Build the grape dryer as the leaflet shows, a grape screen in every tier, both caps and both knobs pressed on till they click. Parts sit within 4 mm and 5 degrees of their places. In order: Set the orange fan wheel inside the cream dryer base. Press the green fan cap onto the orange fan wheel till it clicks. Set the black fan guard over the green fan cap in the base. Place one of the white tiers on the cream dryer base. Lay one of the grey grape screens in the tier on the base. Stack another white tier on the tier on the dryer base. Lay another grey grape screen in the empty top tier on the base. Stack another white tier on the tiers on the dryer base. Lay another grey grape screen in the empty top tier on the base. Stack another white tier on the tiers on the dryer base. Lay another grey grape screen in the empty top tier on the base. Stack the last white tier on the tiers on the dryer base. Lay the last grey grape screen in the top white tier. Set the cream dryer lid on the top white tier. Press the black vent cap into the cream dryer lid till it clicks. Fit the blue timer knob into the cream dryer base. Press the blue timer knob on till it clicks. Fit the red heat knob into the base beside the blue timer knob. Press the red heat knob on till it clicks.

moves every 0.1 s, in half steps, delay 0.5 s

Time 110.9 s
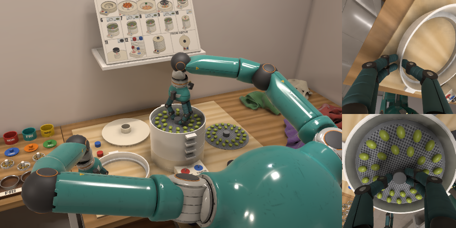C531 R509666521498600500580501440027t500477646i512521647m488522646e583615510 L438704465516596522555473579002t500511645i512491647m488491647e432624381

R587498561500492498500 L500442500t500467477i500527484m500525485
R587512557500492498500 L498414498
R583526555500490498500m500501500 L496396496i500526485
R579542551500490500500 L494392496
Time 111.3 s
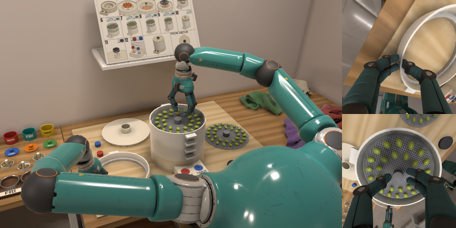C531 R516657526498600500581501442032t500475646i512524647m488524646e589611511 L438704465516596522555473579000t500509645i512493646m488494646e432624381

R573556547500492500500e566524515 L492392496502498498500
R568568541500492498500e560526511 L494392498
R564574535500490498500 L502392502500498500500
R560578533500490500500 L518400512
